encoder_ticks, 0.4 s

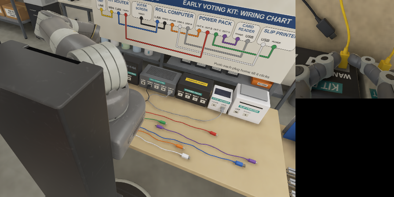R joints -64 92 -62 58 -86 -70 110, 637 421 54, 10 0 -100, -16 99 -2, 9, tips 0 -18 176, 30 94 176, 0 15 177, -30 93 177. Torso joints 928. Base. Camera -259 -245 775, 71 25 -66, 38 -92 6
1322,3092,1348,2706,1065,1247,3296,9,0,-18,176,30,94,176,0,15,177,-30,93,177,928,0,0,2048

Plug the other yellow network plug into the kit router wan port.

1330,3094,1347,2691,1064,1249,3308,0,0,4,165,30,94,176,0,-17,161,-30,96,176,928,0,0,2048
